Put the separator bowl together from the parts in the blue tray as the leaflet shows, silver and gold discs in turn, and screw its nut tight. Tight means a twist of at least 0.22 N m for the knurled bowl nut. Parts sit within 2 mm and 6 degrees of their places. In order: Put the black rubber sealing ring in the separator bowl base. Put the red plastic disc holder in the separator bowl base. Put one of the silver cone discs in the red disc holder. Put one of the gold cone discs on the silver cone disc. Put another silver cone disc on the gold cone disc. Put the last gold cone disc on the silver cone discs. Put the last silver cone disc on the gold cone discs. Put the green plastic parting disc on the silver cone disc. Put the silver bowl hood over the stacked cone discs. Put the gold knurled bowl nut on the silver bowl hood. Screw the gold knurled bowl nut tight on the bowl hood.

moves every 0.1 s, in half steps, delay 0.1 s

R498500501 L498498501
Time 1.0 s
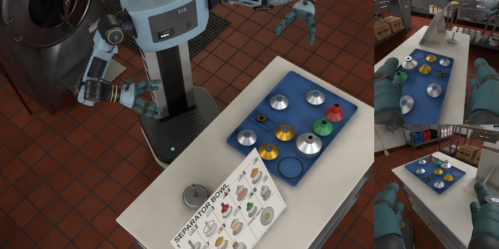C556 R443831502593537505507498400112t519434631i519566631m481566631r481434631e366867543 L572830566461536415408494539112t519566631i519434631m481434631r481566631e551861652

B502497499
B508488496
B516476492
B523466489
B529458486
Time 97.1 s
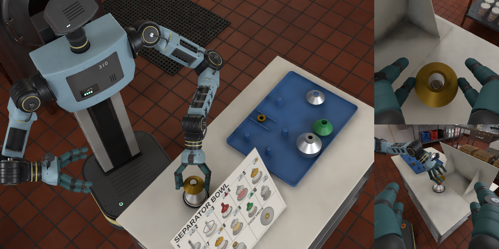C556 R390821428591537520522498402112t519434631i519566631m481566631r481434631e307857457 L471876437493568427400500510086t519551631i519449631m481457632r481543632e489848552

hold
hold
hold
L501500504
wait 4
L500512503
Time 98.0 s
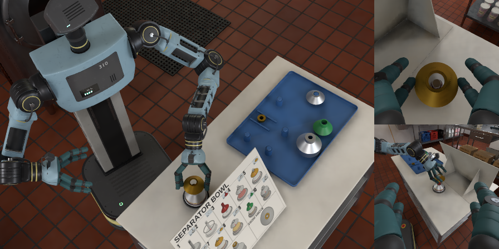C556 R390821428591537520522498402112t519434631i519566631m481566631r481434631e307857457 L471876438493568427401500510086t519551631i519449631m481457632r481543632e489848553

L500524503
L500538503
L500544503
L500550503
L500550503
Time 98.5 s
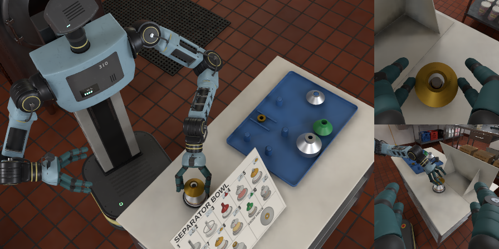C556 R390821428591537520522498402112t519434631i519566631m481566631r481434631e307857457 L471882438492568427401500510086t519551631i519449631m481457632r481543632e488849553

L500550503
L498546501
L498538501
L498526501
L500516503
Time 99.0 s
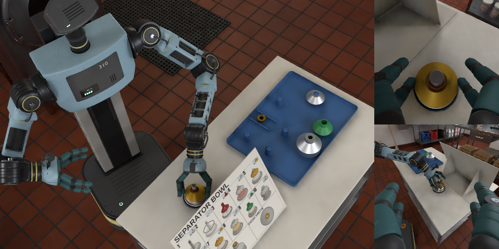C556 R390821428591537520522498402112t519434631i519566631m481566631r481434631e307857457 L471892438492568427401500510086t519551631i519449631m481457632r481543632e486852554

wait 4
Lm500504500r500496500
Lm500499500r500499500
Lt500502500i500498500m500498500r500502500
Lt500501500m500498500r500502500
Li500499500r500502500
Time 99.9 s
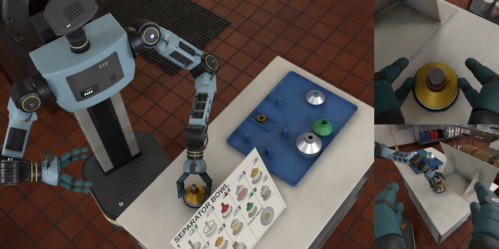C556 R390821428591537520522498402112t519434631i519566631m481566631r481434631e307857457 L471893438493568427401500510087t519552631i519449631m481455632r481544632e485853554

Lm500495500r500505500
Lm500494500r500506500
hold
Lm500497499r500504499
Lm500498499
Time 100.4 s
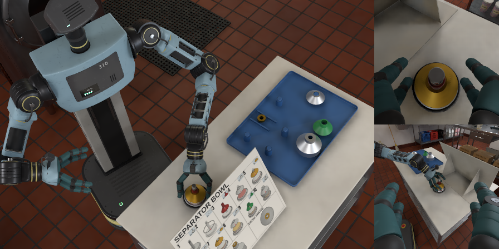C556 R390821428591537520522498402112t519434631i519566631m481566631r481434631e307857457 L471893438493568427401500510088t519552631i519448631m481450632r481550632e485853554

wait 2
Le494506499
L498496501e473528500
Le448548501
Le430560500
Le418564497
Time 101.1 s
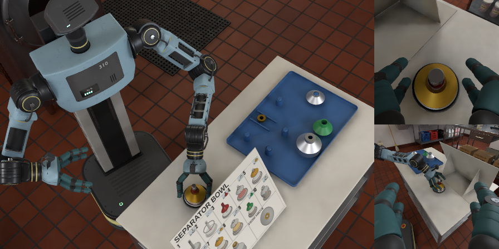C556 R390821428591537520522498403112t519434631i519566631m481566631r481434631e307857457 L471893438492568427401500510088t519552631i519448631m481448631r481552631e482856554

L502498506500498500500i500501500m500502500r500498500e415558494
L507484512500490500500t500496501i500507501m500507501r500493501e433544500
L514466525499482498500t500499500i500501500m500501500r500499500
L530458553499472498500m500499500
L544458582499464498500
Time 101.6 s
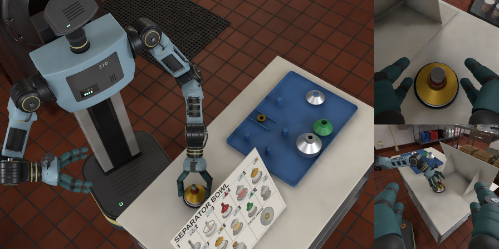C556 R390821428591537520522498403112t519434631i519566631m481566631r481434631e307857457 L471891439495568427400499507083t519550632i519451632m481452631r481549631e468867555

L557470607499462498500
L563482618499462498500
L567492622500466500500
L568498624500468500500
L568500624502470499500
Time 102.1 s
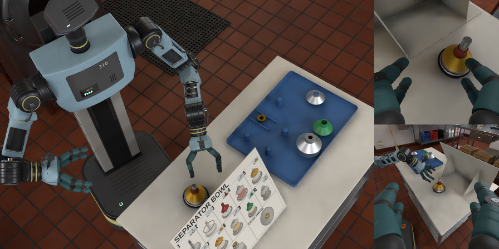C556 R390821428591537520522498403112t519434631i519566631m481566631r481434631e307857457 L483885459513567427402500482086t519551631i519449631m481449631r481550631e465866573

L568502624500470497500
L568502624500470497500
L569502623499468498500e461460592
L574502619499468498500e460460580
L579502616500468497500
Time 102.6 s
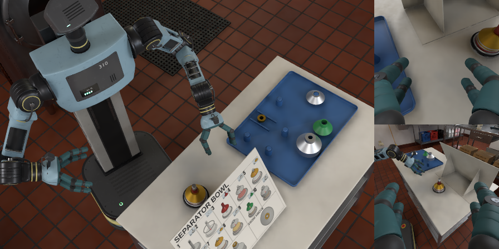C556 R390821428591537520522498403112t519434631i519566631m481566631r481434631e307857457 L498885485529567432408500461086t519551631i519449631m481449631r481551631e459860594

L587502612502468499500
L593502608502468499500
L600502600500468500500
L605502594499468498500
L610502587499466498500
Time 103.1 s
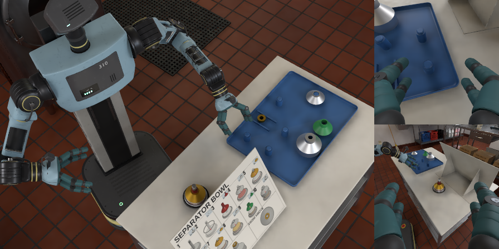C556 R390821428591537520522498403112t519434631i519566631m481566631r481434631e307857457 L516886507543567439418500442086t519551631i519449631m481449631r481551631e452854605

L614502582500466497500
L620500573499468498500
L625500567499468498500
L627500560499468498500
L631500555499468498500e559502466
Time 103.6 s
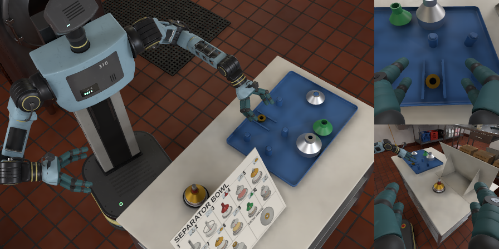C556 R390821428591537520522498402112t519434631i519566631m481566631r481434631e307857457 L541887524555567450433500426086t519551631i519449631m481449631r481551631e455854604

L631500552500468497500e565496464
L632500549500468497500
L632500549500468497500
L632500549499468498500
L630504547499466498500
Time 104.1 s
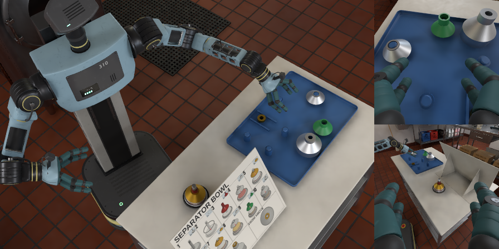C556 R390821428591537520522498402112t519434631i519566631m481566631r481434631e307857457 L568888534565566463451500413086t519551631i519449631m481449631r481551631e468853596

L624510545499466498500e575480436
L603514538500470497500e563478440
L581518532500478497500
L558524524500486497500
L546530518
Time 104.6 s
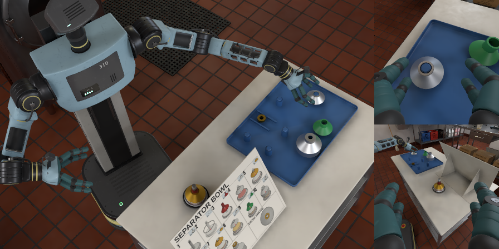C556 R390821428591537520522498402112t519434631i519566631m481566631r481434631e307857457 L592891543571566477470499405086t519551631i519449631m481449631r481551631e481850584

L530536513
L518534507
L507524502
hold
hold
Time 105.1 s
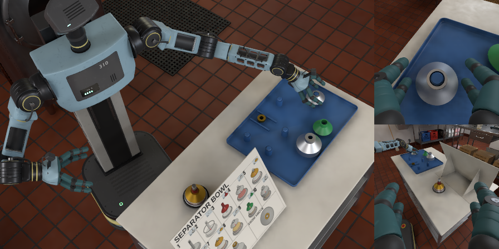C556 R390821428591537520522498402112t519434631i519566631m481566631r481434631e307857458 L599898546572566479473499404086t519551631i519449631m481449631r481551631e486848577

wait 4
L497496500
hold
hold
hold
Lm500507500r500493500
Lm500510501r500490501
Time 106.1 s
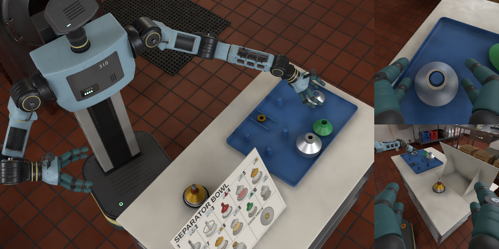C556 R390821428591537520522498402112t519434631i519566631m481566631r481434631e307857458 L599898545573565479473500404086t519551631i519449631m481449631r481551631e486848576

Lm500510501r500490501
Lm500508500r500492500
Lm500508500r500491500
Lm500509500r500490500
hold
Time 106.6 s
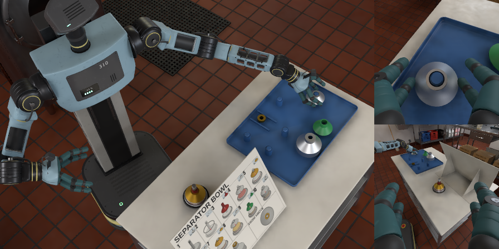C556 R390821428591537520522498403112t519434631i519566631m481566631r481434631e307857458 L599898545573565479473500404086t519551631i519449631m481456632r481543632e486848576

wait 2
L495474496500506500500
L487452492500512500500
L466430475500522500500
L445424456500528500500
L422432436500536500500
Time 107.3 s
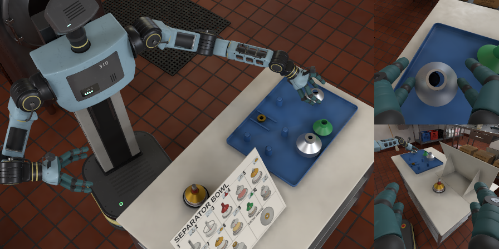C556 R390821428591537520522498403112t519434631i519566631m481566631r481434631e307857458 L596891543571566474466500406086t519551631i519449631m481456632r481543632e485848580

L407446422500538500500e468502551
L398462414500538500500
L393474410498536501500
L392480409498536501500
L389482408498534501500
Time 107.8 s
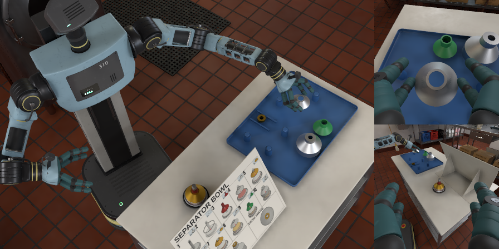C556 R390821428591537520522498403112t519434631i519566631m481566631r481434631e307857457 L577881526563565458444501417086t519551631i519449631m481456632r481543632e478849590

L389484408498534501500e481508514
L389484408498534501500e486504511
L390484407498534501500e492502506
L392484409498534501500e496504501
L392484409498532501500e499504496
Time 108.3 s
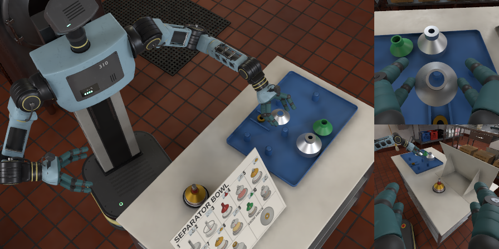C556 R390821428591537520522498403112t519434631i519566631m481566631r481434631e307857457 L554878507551565444426500432086t519551631i519449631m481456632r481543632e474851593

L390484410498532501500
L389484408500534500500
L389484408500534500500
L390484410498534501500
L392484409498534501500e520504467
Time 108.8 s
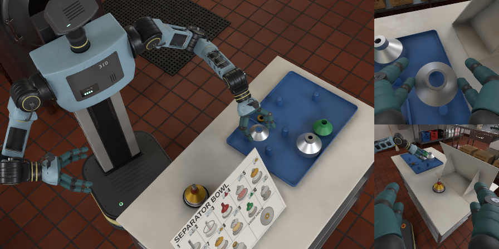C556 R390821428591537520522498402112t519434631i519566631m481566631r481434631e307857457 L532875488538566435413501451086t519551631i519449631m481456632r481543632e474852591

L390484410498534501500e524504462
L390484410498532501500
L390484410498532501500
L390484410498534501500
L390484410500534500500
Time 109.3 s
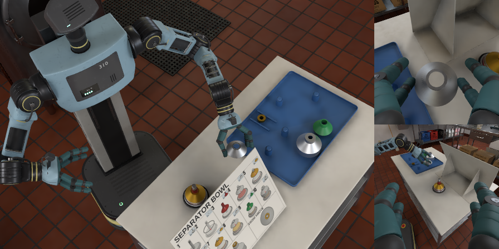C556 R390821428591537520522498402112t519434631i519566631m481566631r481434631e307857457 L509873470522566428404500471086t519551631i519449631m481456632r481543632e478854583

L390482410500534500500
L390484410498534501500
L390486410498536501500
L395492413498538501500
L403496420498538501500
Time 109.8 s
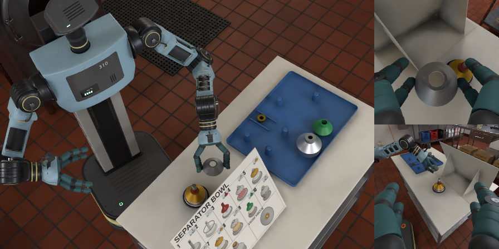C556 R390821428591537520522498402112t519434631i519566631m481566631r481434631e307857457 L487870451504566425400500494086t519551631i519449631m481456632r481543632e479858566

L418506434498528501500
L433516448
L454526465500508500500
L470530477
L484524489
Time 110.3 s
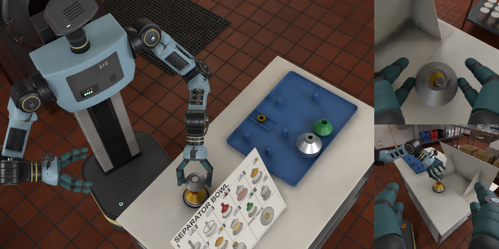C556 R390821428591537520522498402112t519434631i519566631m481566631r481434631e307857457 L472873439493566425400500509086t519551631i519449631m481456632r481543632e476861553

hold
hold
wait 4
L502498503
hold
hold
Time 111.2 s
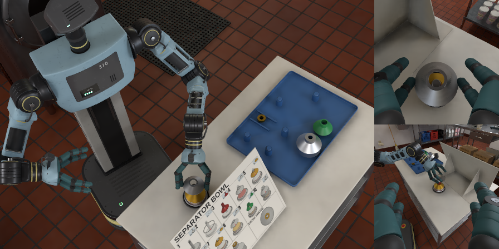C556 R390821428591537520522498402112t519434631i519566631m481566631r481434631e307857457 L471876438492566425400500510086t519551631i519449631m481456632r481543632e475862552

L500500503
hold
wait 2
L500510503
L498522504
L498536504
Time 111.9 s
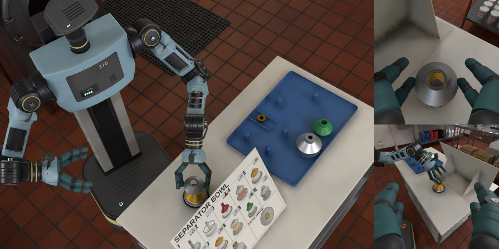C556 R390821428591537520522498402112t519434631i519566631m481566631r481434631e307857457 L471877438492566425400500510086t519551631i519449631m481456632r481543632e475862553

L498544504
L500548503
L500548503e493504510
L500546503e494502509
L500544503
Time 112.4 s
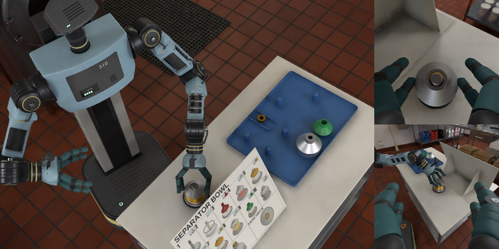C556 R390821428591537520522498402112t519434631i519566631m481566631r481434631e307857457 L471886438492566425400500510086t519551631i519449631m481456632r481543632e473863555

L500534503
L500524503
L500514503
hold
hold
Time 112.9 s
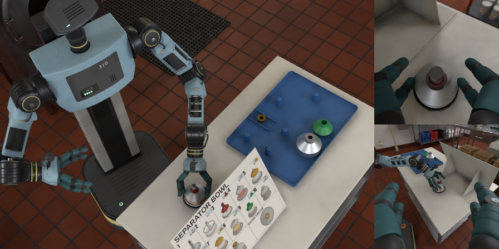C556 R390821428591537520522498402112t519434631i519566631m481566631r481434631e307857458 L471892438492566425400500510086t519551631i519449631m481456632r481543632e472864556

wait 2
L500498500m500504500r500495500
Lm500501500r500501500
Lt500502500i500498500m500498500r500502500
Lt500501500i500499500m500498500r500502500
L500498503m500498500
Lt500499500m500497500r500502500
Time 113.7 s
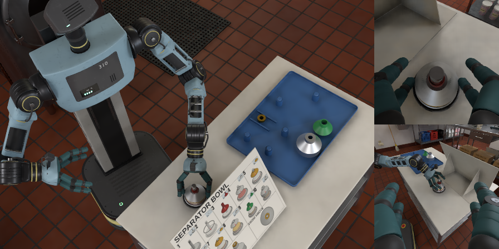C556 R390821428591537520522498402112t519434631i519566631m481566631r481434631e307857458 L471892438492566425400500510088t519552631i519449631m481455632r481545632e472864556

Lm500494500r500506500
Lr500506500
hold
hold
Li500499500r500502500
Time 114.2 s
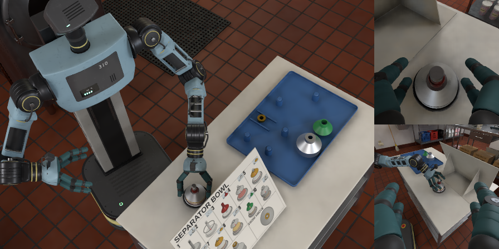C556 R390821428591537520522498402112t519434631i519566631m481566631r481434631e307857458 L471892438492566425400500510087t519552631i519448631m481449632r481551632e472864556

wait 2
L501472502497496500500t500488500i500511500m500510499r500490499
L505446506497492500500
L519418516499486498500t500489500i500511500m500510500r500490500
L534404529499480498500i500510500m500510500r500490500
L558408544499470498500t500495500i500504500m500505500r500495500
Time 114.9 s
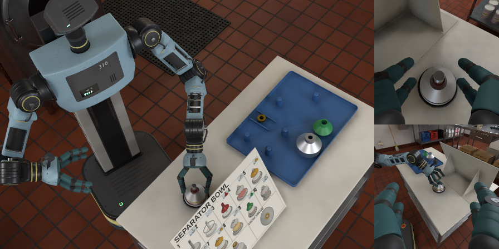C556 R390821428591537520522498403112t519434631i519566631m481566631r481434631e307857458 L473883440496565424400500505065t519540631i519459631m481458631r481542631e472864556

L580426560499462498500i500505500m500505500r500495500
L597452573497458500500i500505500m500505500r500495500e515488554
L608476581497458500500t500489498i500519497m500518497r500482497
L614494585499460498500t500496499i500506499m500506499r500494499
L618502587499462498500t500501500i500497500m500497500r500502500
